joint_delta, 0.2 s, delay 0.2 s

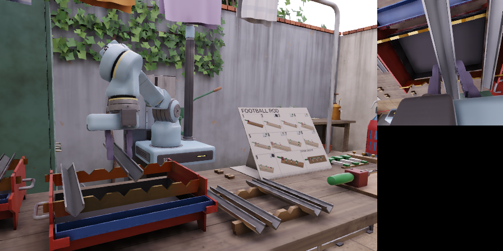R joints 52 60 50 61 -64 78 -32, 650 -341 173, 16 1 -99, 1 -100 0, 28. Torso joints 526. Camera 1198 -473 295, -88 46 -10, 46 89 2

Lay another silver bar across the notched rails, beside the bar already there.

R509536478424504524420472
